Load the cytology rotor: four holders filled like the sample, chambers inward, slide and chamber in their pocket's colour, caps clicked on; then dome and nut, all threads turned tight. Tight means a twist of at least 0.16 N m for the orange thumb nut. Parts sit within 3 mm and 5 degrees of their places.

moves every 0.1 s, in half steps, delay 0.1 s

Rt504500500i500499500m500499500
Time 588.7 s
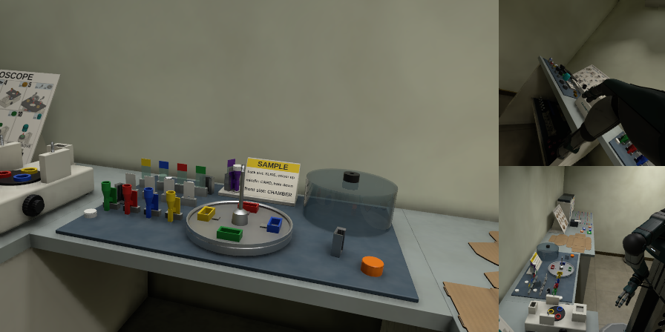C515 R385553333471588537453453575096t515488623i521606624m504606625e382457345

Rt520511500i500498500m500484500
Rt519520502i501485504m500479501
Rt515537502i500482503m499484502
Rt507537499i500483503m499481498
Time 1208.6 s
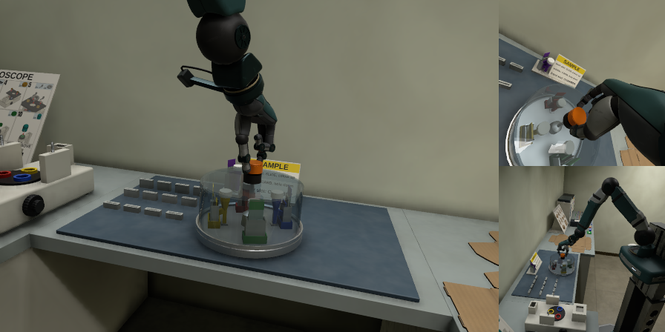C515 R504541409500600500562500579021t507522625i523572626m506544570e466408354

Rt493509499i506491499
Rt502510500i498490499
Rt508511499i494489498
Rt509507501i495492499
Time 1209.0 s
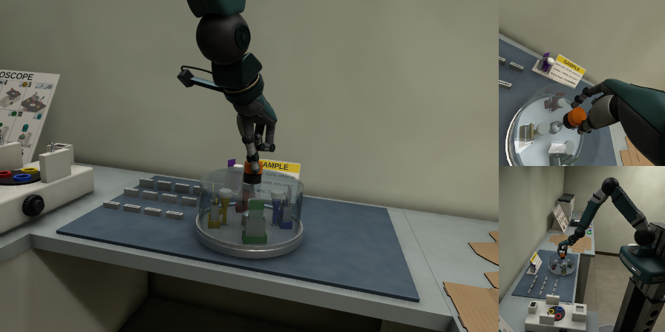C515 R504541409500600500562500579006t497532625i532562625m506544570e466408354

Rt509506500i495494498
Rt509505500i494494498
Rt510505499i493495498
Rt512505499i493495498
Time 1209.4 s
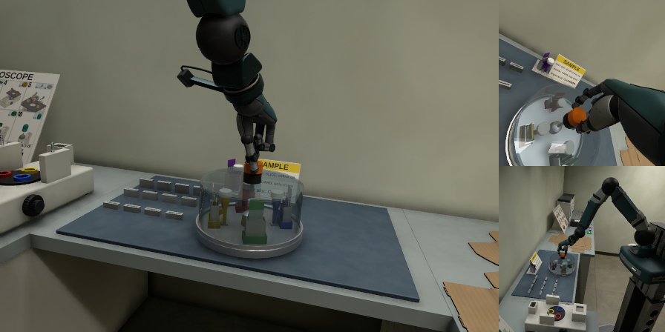C515 R504541409500600500562500579008t500531625i529563626m506544570e466408354

Rt513505498i492495497
Rt513506498i492494498
Rt512508498i492493498
Rt510509498
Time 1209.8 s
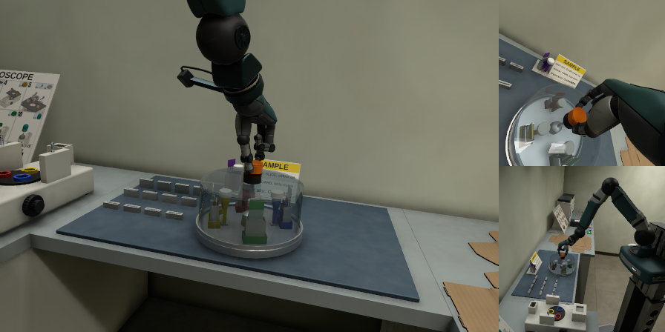C515 R504541409500600500562500579015t508526625i520568626m506544570e466409354

Rt506500500i496500500
Rt503498500i498503500
Rt502496500i499504500
R500500500t498497499i503503499
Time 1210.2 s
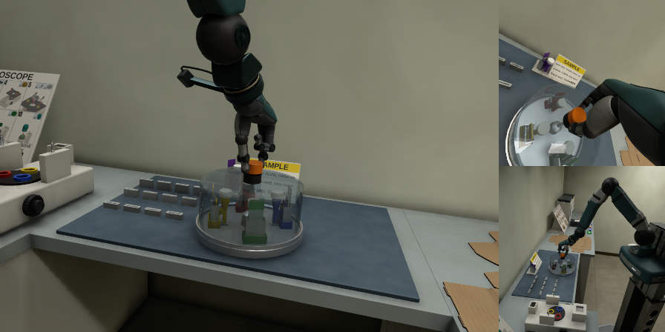C515 R504541409500600500562500579019t514524625i515571626m506544570e466409354

Rt491500499i510500499
Rt484505500i516495500
Rt483508500i516492500
Rt490509500i510491500
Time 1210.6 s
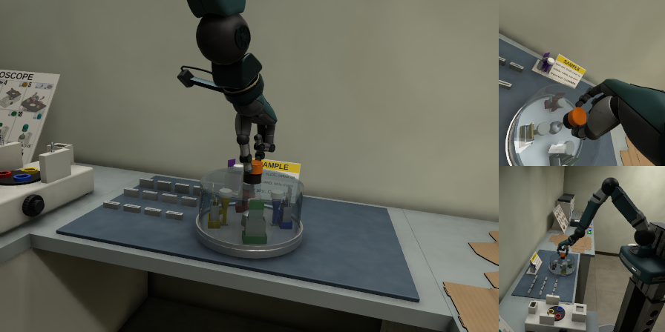C515 R504541409500600500562500579019t503524625i527571626m506544570e466409354

Rt499510499i501491499
Rt506511500i495490499
Rt508510499i493490498
Rt509506500i495494498
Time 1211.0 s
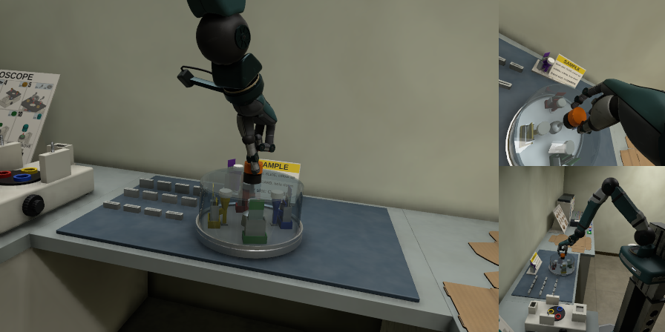C515 R504541409500600500562500579006t498532625i532561626m506544570e466409354

Ri495495498
Rt510505500i494495498
Rt511505499i493496498
Rt512505499i492495498
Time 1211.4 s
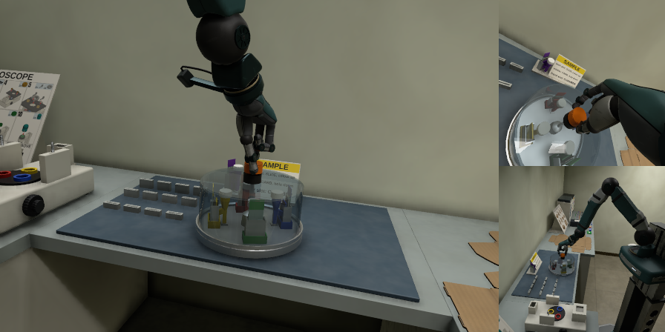C515 R504541409500600500562500579009t501530625i528564626m506544570e466409354

Rt513506498i492495498
Rt512507498i492494498
Rt511509498
Rt509510498i496492498
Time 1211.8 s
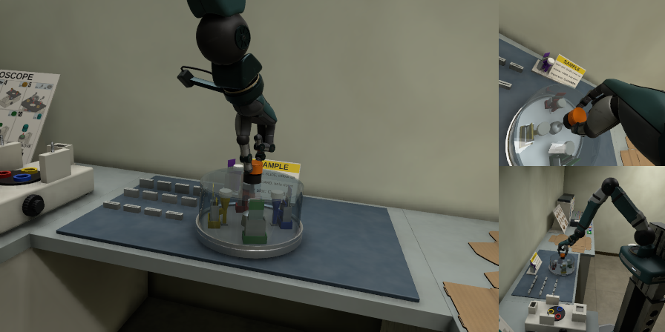C515 R504541409500600500562500579016t510526625i518568626m506544570e466409354

Rt504499500i497502500
Rt502496499i498505500
Rt500496499i501504500
Rt493498500i507502500
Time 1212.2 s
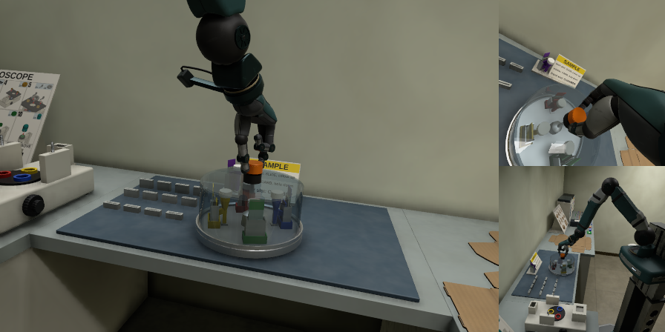C515 R504541409500600500562500579020t514523625i515572626m506544570e466409354

Rt487503500i514497500
Rt483507500i517493500
Rt487509500i512491500
Rt495509500i504491499
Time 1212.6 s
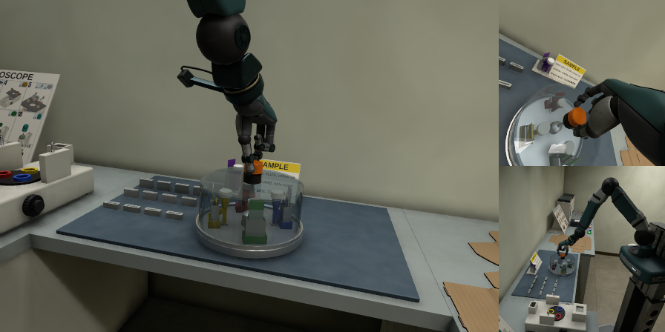C515 R504541409500600500562500579016t500525625i531569626m506544570e466409354

Rt504511500i497490499
Rt508511500i494490498
Rt509507500i495493498
Ri495494498
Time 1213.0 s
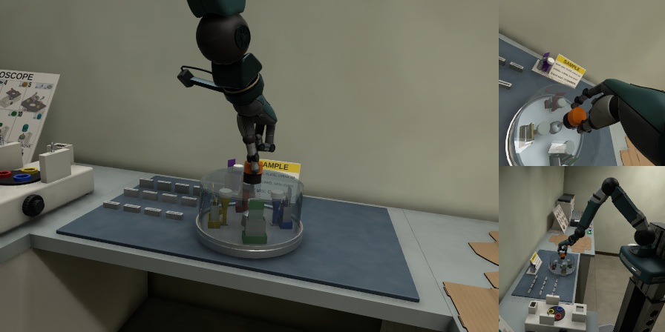C515 R504541409500600500562500579005t498532625i531561626m506544570e466409354

Rt509505500i494495498
Rt510505499i493496498
Rt512505499i493496498
Rt513506498i492495498
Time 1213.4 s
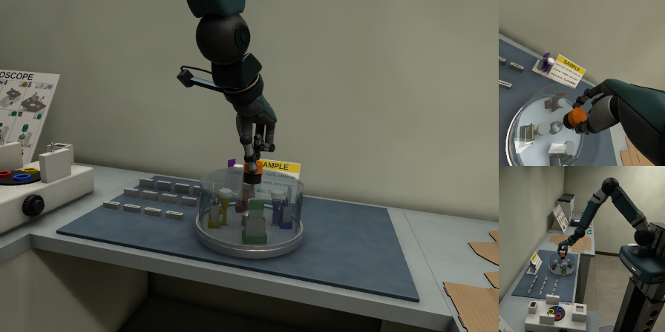C515 R504541409500600500562500579010t502530625i527564626m506544570e466409354

Rt513507498i493494498
Rt512508498i493493498
Rt510509498i495492498
Rt505499500i496501500
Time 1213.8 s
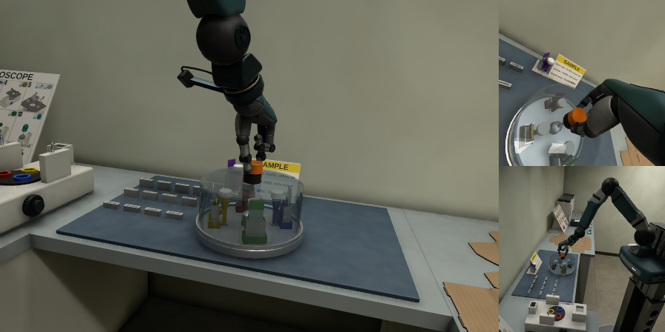C515 R504541409500600500562500579016t511526625i518568626m506544570e466409354

Rt503497499i498504499
Rt501496499i499505499
Rt496497500i504503500
Rt488501500i511500500
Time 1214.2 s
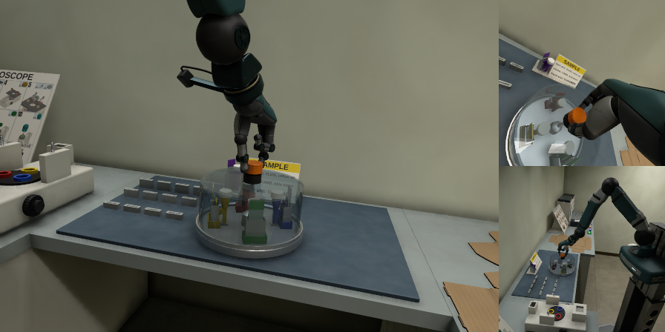C515 R504541409500600500562500579021t515522624i515572625m506544570e466409354

Rt483506500i516494500
Rt484509499i515492500
Rt492509500i508491500
Rt501510500i500491499
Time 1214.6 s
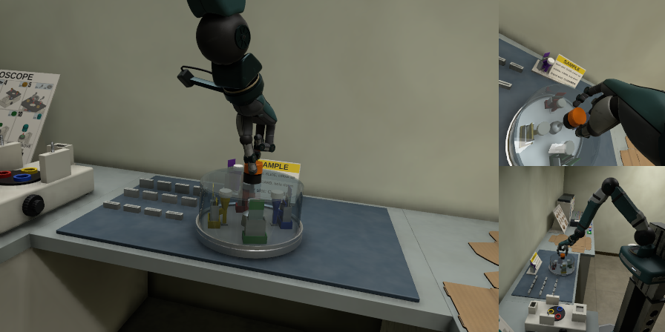C515 R504541409500600500562500579013t497527624i532567626m506544570e466409354

Rt507511500i495489498
Rt509508500i494492498
Rt509506500
Rt509505500i494495499
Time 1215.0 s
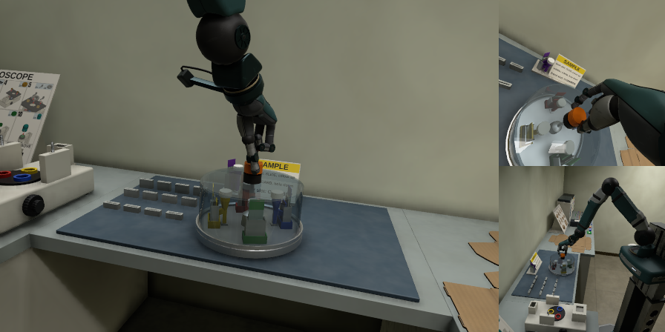C515 R504541409500600500562500579006t498532625i531562625m506544570e466409354

Rt510505499i494495498
Rt511505499i493495498
Rt512506498i492495497
Rt513507498i492494498
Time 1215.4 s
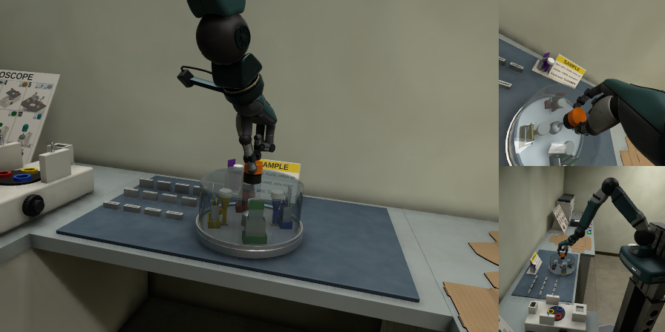C515 R504541409500600500562500579011t503528625i526565626m506544570e466409354

Rt512508498i492493498
Rt511509498i494492498
Rt506500500i496501500
Rt503498500i498503500
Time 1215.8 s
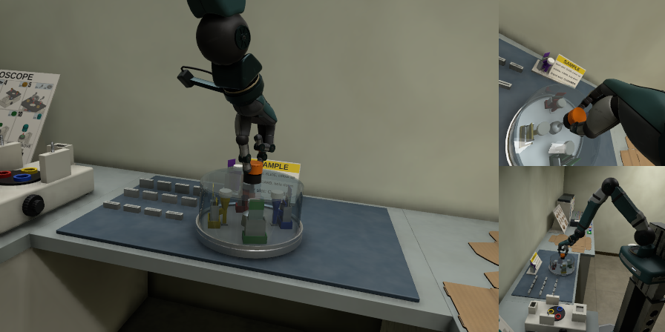C515 R504541409500600500562500579016t512526625i516568626m506544570e466409354

Rt502496500i500505500
Rt499497500i502504500
Rt492499500i508501500
Rt485504500i514496500
